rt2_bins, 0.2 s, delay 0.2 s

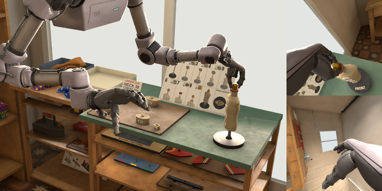R 381 -297 401, 80 -51 -32, 58 49 65, 96, tips 15 -12 123, 26 105 124, 5 106 125, -16 106 122, -40 102 103. L 458 450 287, 0 1 -100, -60 -80 -1, 18, tips 15 -31 124, 22 -65 125, 5 -62 124, -11 -40 59, -27 -38 54. Base. Camera 937 -1163 896, -47 80 -38, 86 52 2

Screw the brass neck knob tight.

0 128 128 128 128 128 128 0 128 128 128 128 128 128 128 128 128 128 128 128 128 128 128 128 128 128 128 128 52 249 128 128 128 128 128 128 128 128 128 128 127 127 128 127 127 128 128 128
